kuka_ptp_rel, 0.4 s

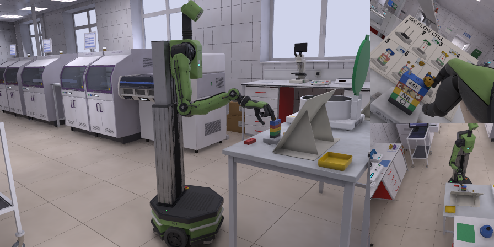R joints 6 19 107 -51 25, 584 -283 119, 44 -5 -90, 87 -23 44, 27, tips 15 17 124, 14 75 125, 6 43 74, -10 40 66. Torso joints 745. Base. Camera 731 -1860 456, -35 91 -22, 93 35 -4

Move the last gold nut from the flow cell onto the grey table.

PTP_REL {A1 2.20, A2 -1.57, A3 -2.26, A4 0.33, A5 -1.61}
GRIP(27.9)
SET_index({index_x 1.1, index_y -0.1, index_z 0.0})
SET_base({forward 0.1, left 0.0, turn_left 0.05})
